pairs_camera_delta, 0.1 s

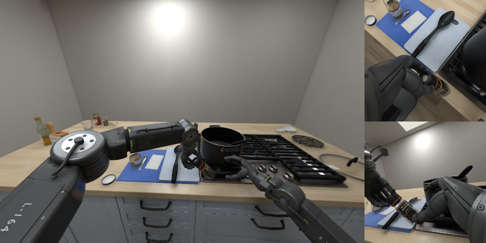R 195 198 523, -81 26 53, 19 -74 65, 66, tips 13 0 104, 17 79 106, 3 79 105, -11 79 103, -23 80 90. L 68 185 563, 67 66 33, 70 -44 -56, 33, tips 13 -17 104, 17 -63 105, 3 -63 105, -10 -57 102, -23 -59 91. Camera 544, 0 -93 -36

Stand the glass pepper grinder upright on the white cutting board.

R: position x=+11 y=-13 z=-9 rotation rx=+0.0 ry=-0.1 rz=-0.1 grip=+1 thumb thumb_x=+0 thumb_y=+0 thumb_z=+0 index index_x=+0 index_y=+0 index_z=+0 middle middle_x=+0 middle_y=+0 middle_z=+0 ring ring_x=+0 ring_y=+0 ring_z=+0 little little_x=+0 little_y=+0 little_z=+0 | L: position x=-17 y=-19 z=+18 rotation rx=+4.4 ry=+2.4 rz=+10.6 grip=-15 thumb thumb_x=+2 thumb_y=-28 thumb_z=-9 index index_x=-1 index_y=+17 index_z=-4 middle middle_x=+0 middle_y=+10 middle_z=-3 little little_x=+0 little_y=-1 little_z=+0
